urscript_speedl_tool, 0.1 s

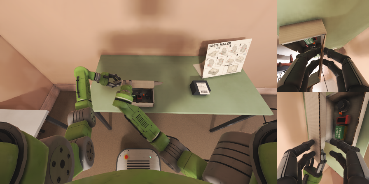R -68 596 412, 0 66 75, 0 75 -66, 40, tips 18 -29 147, 18 27 147, -18 26 146, -18 -29 146. L -145 650 504, 79 59 19, 1 -32 95, 0, tips 18 6 146, 18 -6 146, -18 -7 147, -18 5 145. Base. Head 0 57. Camera 809, 0 84 54, 100 0 0

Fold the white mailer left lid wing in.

speedl(in_tool([0.006, 0.046, 0.133, 0.24, 0.01, 0.00]), a=5) # right
rq_move(238) # right
set_thumb([0.000, 0.022, -0.008]) # right
set_index([0.000, -0.035, -0.011]) # right
set_middle([0.000, -0.034, -0.011]) # right
set_ring([0.000, 0.034, -0.006]) # right
speedl(in_tool([0.000, 0.000, 0.000, 0.00, 0.00, 0.00]), a=5) # left
rq_move(255) # left
set_thumb([0.000, 0.000, 0.000]) # left
set_index([0.000, 0.000, 0.000]) # left
set_middle([0.000, 0.000, 0.000]) # left
set_ring([0.000, 0.000, 0.000]) # left
set_base([0.000, 0.000, 0.00])
set_head([0.00, 0.00])
